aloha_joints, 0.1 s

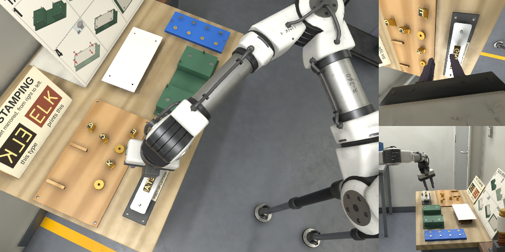R joints 53 104 -96 126 84 -70 -36, 682 72 88, 25 4 -97, -90 -35 -25, 37. Torso joints 616. Base. Camera 566 232 771, 8 -41 -91, -91 -40 10
[0.927, 1.813, -1.675, 2.194, 1.471, -1.229, -0.633, 0.34, 0.616, 0.000, 0.000, 0.000]

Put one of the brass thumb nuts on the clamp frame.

[0.945, 1.832, -1.713, 2.186, 1.355, -1.147, -0.892, 0.34, 0.617, 0.000, 0.000, 0.000]
